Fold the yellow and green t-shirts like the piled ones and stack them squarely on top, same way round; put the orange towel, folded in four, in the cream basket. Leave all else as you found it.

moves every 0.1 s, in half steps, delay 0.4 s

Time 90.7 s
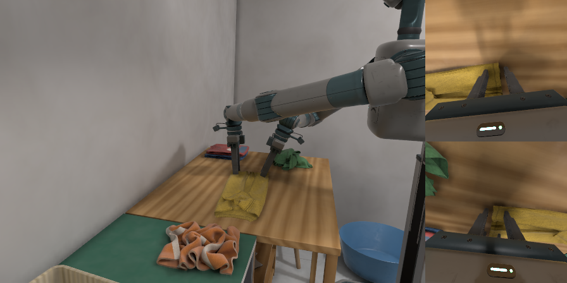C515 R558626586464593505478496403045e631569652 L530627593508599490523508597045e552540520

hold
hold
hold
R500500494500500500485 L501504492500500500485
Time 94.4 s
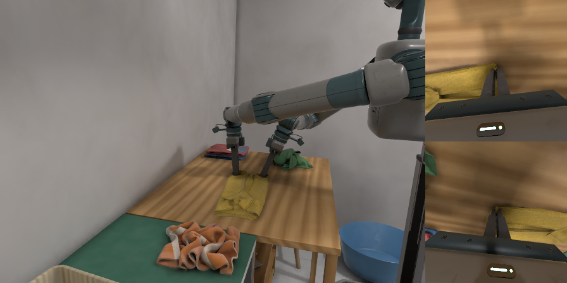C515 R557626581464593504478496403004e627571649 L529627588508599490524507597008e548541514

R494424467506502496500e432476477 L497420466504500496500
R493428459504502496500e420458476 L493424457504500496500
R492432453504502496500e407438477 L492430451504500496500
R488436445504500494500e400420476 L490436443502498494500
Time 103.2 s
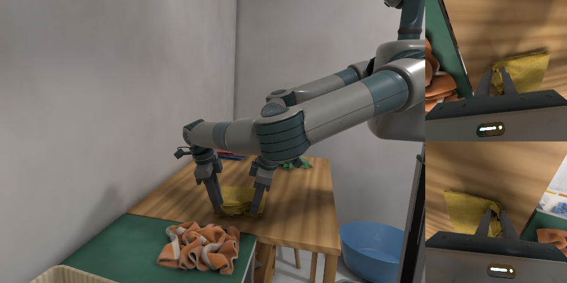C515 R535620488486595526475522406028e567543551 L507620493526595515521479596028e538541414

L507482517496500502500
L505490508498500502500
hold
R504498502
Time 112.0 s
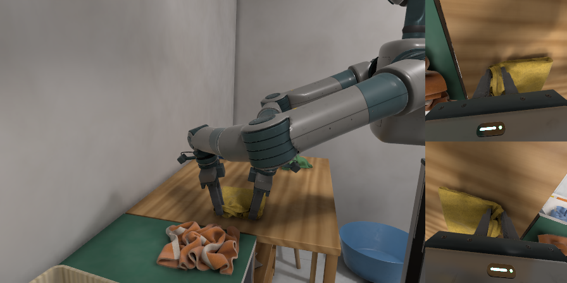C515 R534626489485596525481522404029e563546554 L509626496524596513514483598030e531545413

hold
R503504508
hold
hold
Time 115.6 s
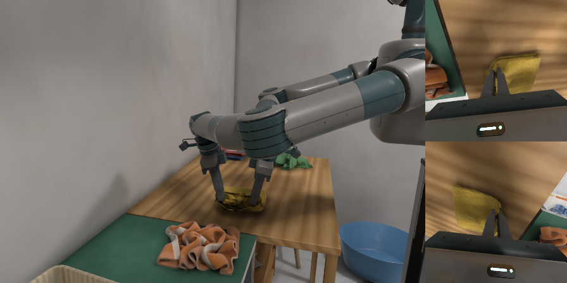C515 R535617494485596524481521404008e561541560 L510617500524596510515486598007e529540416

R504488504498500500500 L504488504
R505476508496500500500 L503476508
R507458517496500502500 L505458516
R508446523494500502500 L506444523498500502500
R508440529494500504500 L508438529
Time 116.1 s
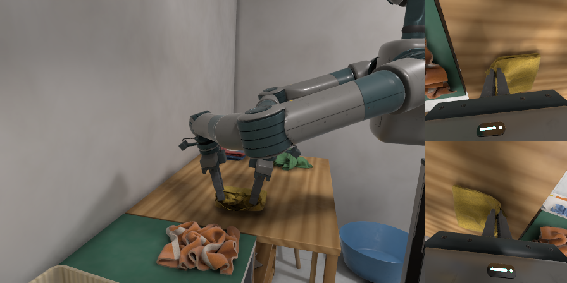C515 R535616493485596524481521404008e561541560 L510617500524596510515486598007e529540416

R510438533494500502500 L510436533
R511440537494500502500 L509436537496500502500
R513440539492500501500e498454556 L513440539
R513444543492500501500e499442564 L515442545494502502500
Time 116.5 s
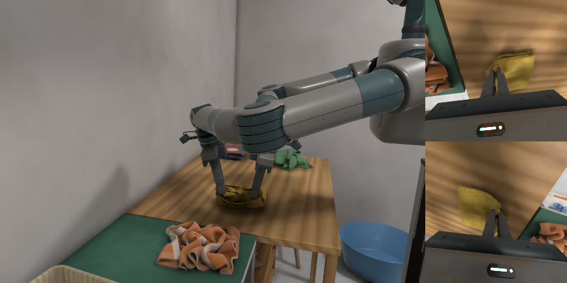C515 R536610496484596521481518403008e561539564 L510610502524597510515486598007e528538417

R514446547492500501500e501440562 L514448547494502502500
R516450551494500502500e507456567 L516450551492502501500
R516454553494500502500 L516454551492500501500
R518456556494500502500 L518454554492500501500
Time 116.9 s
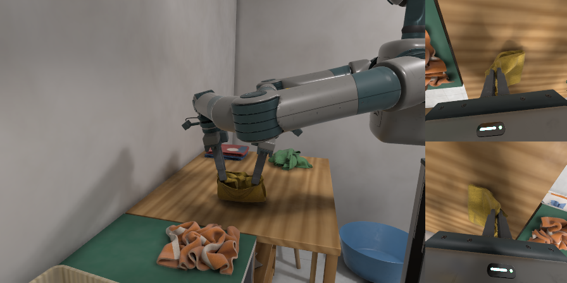C515 R537601501482597517481514403008e560533572 L511601508523597508516488598007e525533422

R516458555492500501500 L518456556492500503500
R518460558492498501500 L518460558492500503500
R518464560492498501500 L518464560492500503500
R520466560492496501500 L518466560492500501500
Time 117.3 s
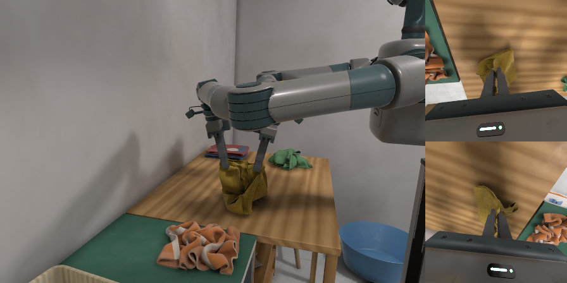C515 R539593509481597513481510402008e561525583 L514593516523597504516492598007e523528430

R518466560492496501500 L518466560492498501500
R518464560494496502500 L516462555492498501500
R516460557494494500500 L514460551494496502500
R514456553496492500500 L511454543496494502500
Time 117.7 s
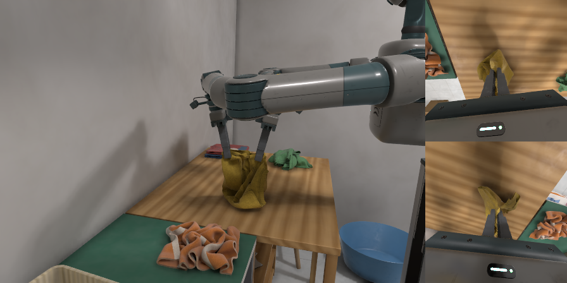C515 R541587518480598509482505402008e564522595 L516587525522598499516497599007e522524441

R510450549498490500500 L507450537498490502500
R507444545500486500495 L506444533500486502500
R505444540500484500500 L504442526500484500500
R504448532500486500500 L504448520502484500500
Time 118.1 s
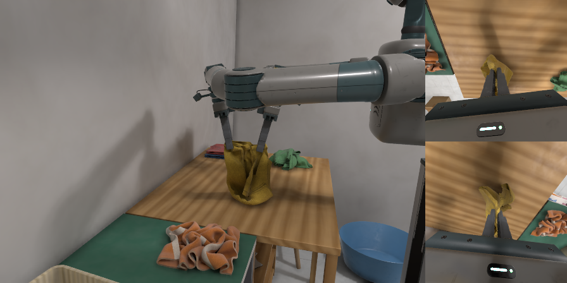C515 R544581528479598504485501401008e570520607 L518581534521598495515502599007e522520452

R504458524502488500500 L503458512502488500500
R503472514 L502472506502492500500
hold
R502494502500498500500
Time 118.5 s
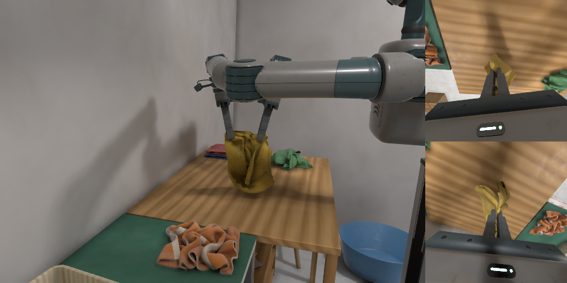C515 R545573535479598502492500400006e574515616 L519573539521598496508502600007e522515458

hold
hold
R502498498
hold
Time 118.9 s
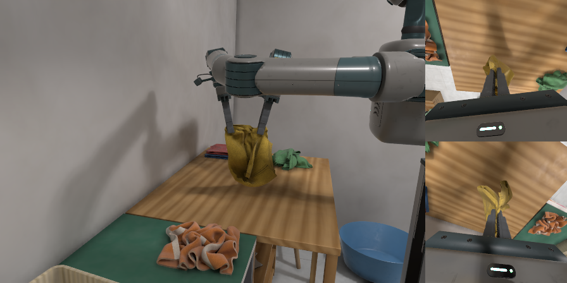C515 R545569538479598502496501400006e576511619 L519568540521598498503501600007e522513459

hold
R500498496 L500500496
R500498496
hold
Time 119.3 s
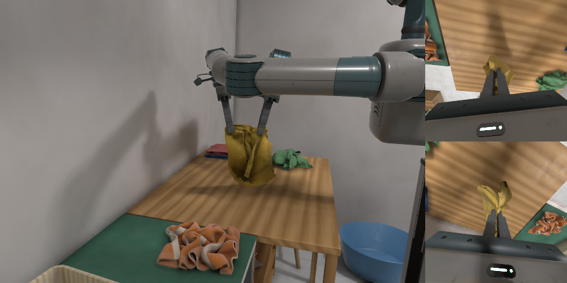C515 R545569538479598502497501400006e577511619 L519568540521598498503501600007e522513459

R502498496
hold
hold
hold
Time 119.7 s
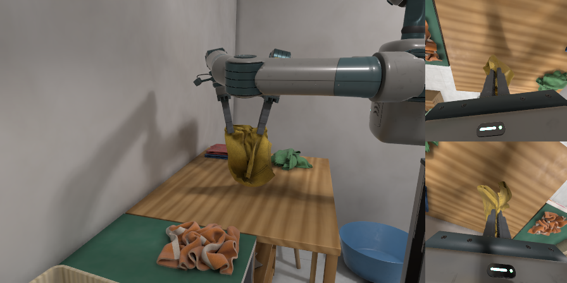C515 R545569538479598502497501400006e576511619 L519569540521598498503501600007e522513459

hold
hold
hold
hold
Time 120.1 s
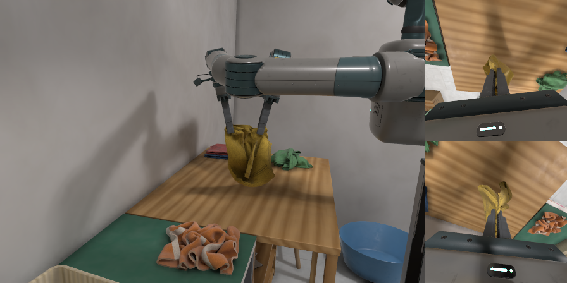C515 R545569538479598502497501400006e576511619 L519569540521598498503501600007e522513458

hold
hold
hold
hold
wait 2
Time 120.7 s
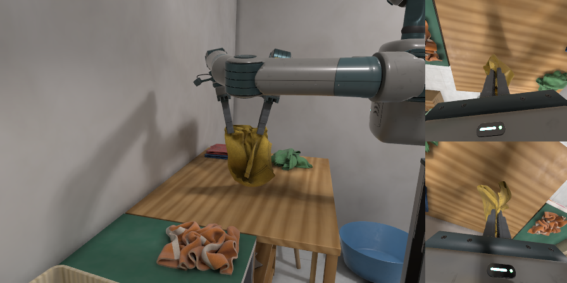C515 R545569538479598502497501400006e576511619 L519569540521598498503501600007e522513458

hold
hold
hold
hold
hold
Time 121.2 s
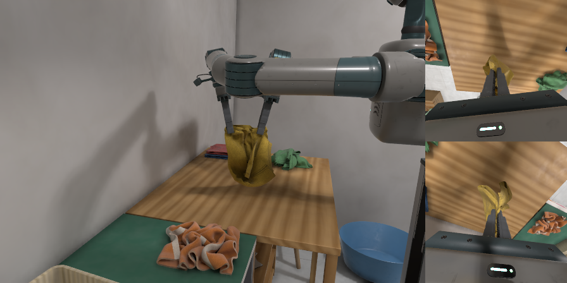C515 R545569538479598502497501400006e576511619 L519569540521598498503501600007e522513458

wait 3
R506496504500492500500 L504496496500492500500
R507494509500484500500 L509494493500484500500
R513492517500472500500e522496528 L513490489500474500500
R516490521498464500500e527494540 L517488487500466500500
R518488525498458500500 L521488486500460500500
R518490525498456500500 L521490484500456500500
R516490525500456500500 L523490486500456500500
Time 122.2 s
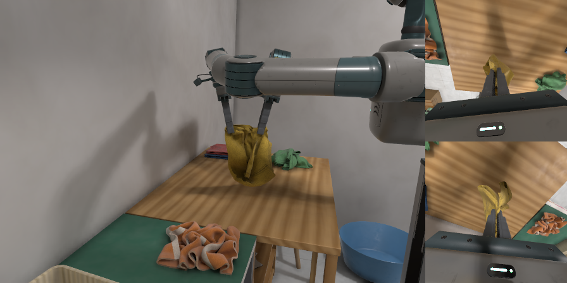C515 R545568538479598501498501400006e577511620 L519569540521598498501501600007e522513458

R516492523500456500500 L523492486500456498500
R514492523500456500500 L525492486500456498500e497494466
R512494523500456500500 L527494486500456498500e499492466
R512496523502454500500 L527494486500456500500e500498468
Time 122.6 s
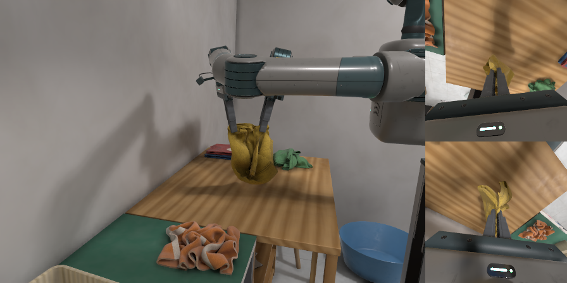C515 R547567542479598496521500402006e582510626 L521567538521598503479501598007e521513452

R512496521502454500500 L529496488500456500500e498498472
R510498521502454500500 L529496490500456498500e500502474
R509498519502456500500 L531498490498456498500
R507500519502456500500 L533498490498456498500
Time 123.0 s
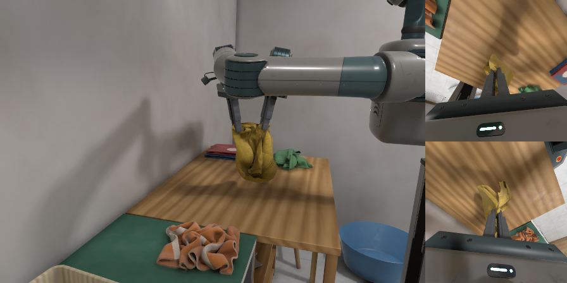C515 R549566546480598491544500410006e587511632 L525566536520598508456501590007e521512446

R507500519502456500500 L533500490498456500500
R507502519500456500500 L535502491500456500500
R507502519500456500500 L537502491500456500500
R507504517500454500500 L537504491500456500500
